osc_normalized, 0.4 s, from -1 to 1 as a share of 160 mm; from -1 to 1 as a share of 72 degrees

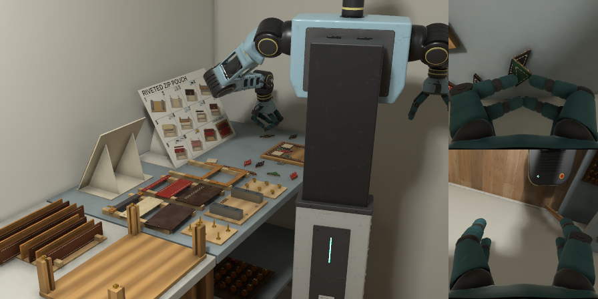R 304 -275 195, 0 0 -100, 0 100 0, 112, tips 19 -66 131, 19 66 131, -19 66 131, -19 -66 131. L 516 318 35, 24 -9 -97, 36 93 0, 14, tips 19 15 109, 19 -15 109, -19 -7 108, -19 6 108. Base. Camera -1571 -73 739, 90 25 -35, 27 -96 0

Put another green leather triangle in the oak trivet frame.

[0.000, 0.000, 0.000, 0.000, 0.000, 0.000, -1.00, 0.000, 0.000, 0.000, 0.000, 0.000, 0.000, 0.000, 0.000, 0.000, 0.000, 0.000, 0.000, -0.104, -0.090, 0.000, 0.003, -0.003, -0.259, 1.00, 0.000, 0.000, 0.000, 0.000, 0.000, 0.000, 0.000, 0.000, 0.000, 0.000, 0.000, 0.000, 0.000, 0.000, 0.000]
